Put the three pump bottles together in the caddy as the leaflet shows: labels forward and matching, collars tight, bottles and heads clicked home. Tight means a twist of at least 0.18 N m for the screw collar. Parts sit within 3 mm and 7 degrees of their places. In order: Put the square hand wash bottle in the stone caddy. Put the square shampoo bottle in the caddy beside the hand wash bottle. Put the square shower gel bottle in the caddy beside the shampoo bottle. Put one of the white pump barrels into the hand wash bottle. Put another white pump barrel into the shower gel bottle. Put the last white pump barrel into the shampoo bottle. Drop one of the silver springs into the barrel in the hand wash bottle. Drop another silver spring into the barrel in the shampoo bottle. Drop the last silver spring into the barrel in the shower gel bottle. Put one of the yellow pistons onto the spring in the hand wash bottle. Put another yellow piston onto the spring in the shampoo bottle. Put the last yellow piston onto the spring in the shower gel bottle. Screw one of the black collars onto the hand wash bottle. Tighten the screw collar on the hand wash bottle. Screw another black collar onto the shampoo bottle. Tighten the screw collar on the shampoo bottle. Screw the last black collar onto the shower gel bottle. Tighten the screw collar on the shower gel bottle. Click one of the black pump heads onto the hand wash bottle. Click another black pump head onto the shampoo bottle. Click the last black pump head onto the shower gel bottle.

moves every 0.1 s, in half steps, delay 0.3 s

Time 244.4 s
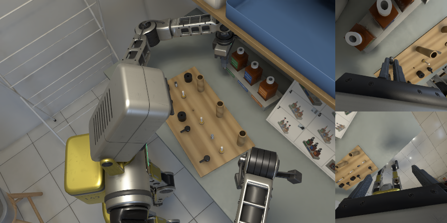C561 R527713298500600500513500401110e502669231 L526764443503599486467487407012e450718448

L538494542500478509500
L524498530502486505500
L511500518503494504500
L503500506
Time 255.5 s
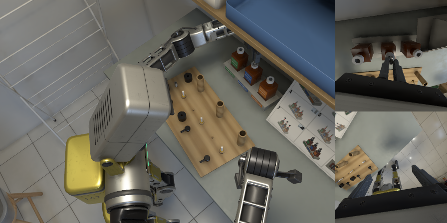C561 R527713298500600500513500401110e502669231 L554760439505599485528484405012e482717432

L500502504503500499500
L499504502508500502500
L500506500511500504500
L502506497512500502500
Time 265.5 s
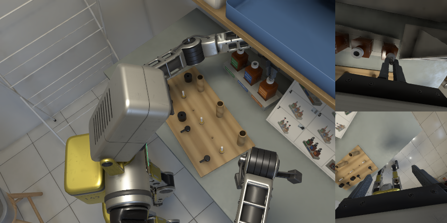C561 R527713298500600500513500401110e502669231 L567760420508599487552485416012e491717423

L501510498512500507500
L501508498509500508500
L501508498510500506500
L502510497
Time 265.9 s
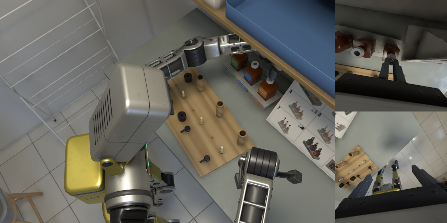C561 R527713298500600500513500401110e502669231 L567762419504600495553494415012e493717421

L501512498502500501500
hold
hold
L500500500
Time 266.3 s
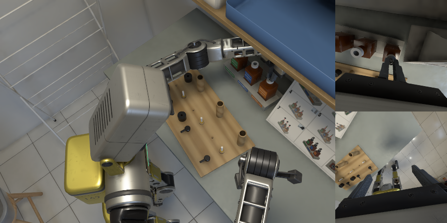C561 R527713298500600500513500401110e502669231 L567764419500600501553500415012e495716418

hold
L500500500500500500514
hold
hold
hold
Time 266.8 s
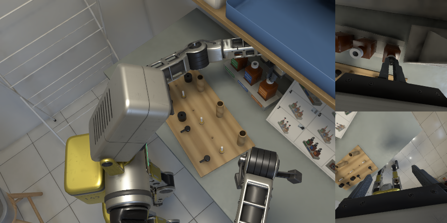C561 R527713298500600500513500401110e502669231 L567765419500600501553500415014e495717417

hold
L500496500
L500490500
L500490500e503488502
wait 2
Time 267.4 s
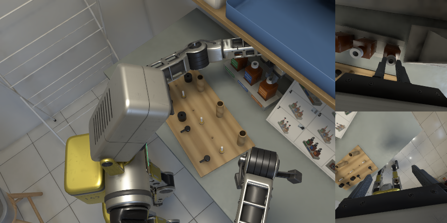C561 R527713298500600500513500401110e502669231 L567764419500600501553500415026e495717417

hold
L483500493500506500500
L464500487500512500500
L438500479500518500500
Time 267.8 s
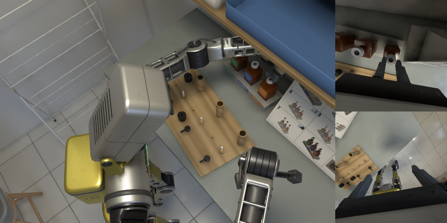C561 R527713298500600500513500401110e502669231 L567763419500600501553501415026e495715418

L417502472499524502503
L397506467499532502500
L383510464499536502500e414510567
L376514463499536502500
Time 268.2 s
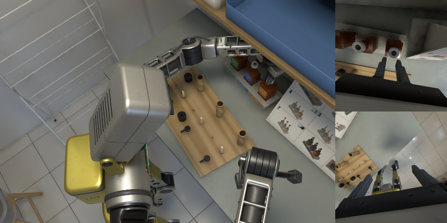C561 R527713298500600500513500401110e502669231 L560763416500600501546501411026e489718426

L374516463499536502500
L375516462499536502500
L377522461498536503500
L388540455498538503500
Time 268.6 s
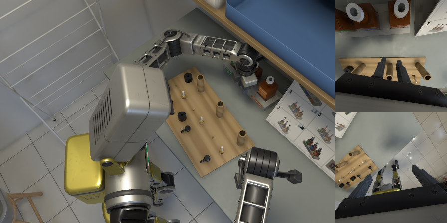C561 R527713298500600500513500401110e502669231 L535765408501600501522501402029e471721439

L404556450497540501500
L427562454497536501500
L447562463499526502500
L469552478500516500500
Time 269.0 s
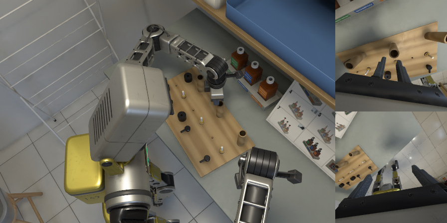C561 R527713298500600500513500401110e502669231 L509771400500600501494501400029e455721447

L488538489500508500500
L496520495
hold
hold
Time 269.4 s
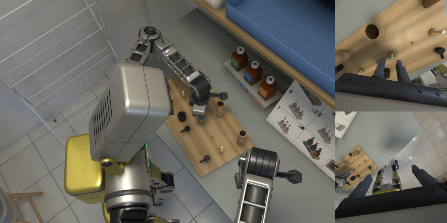C561 R527713298500600500513500401110e502669231 L497784392500600500474500403029e450724447

hold
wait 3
L500516500
L499532502
L499536502
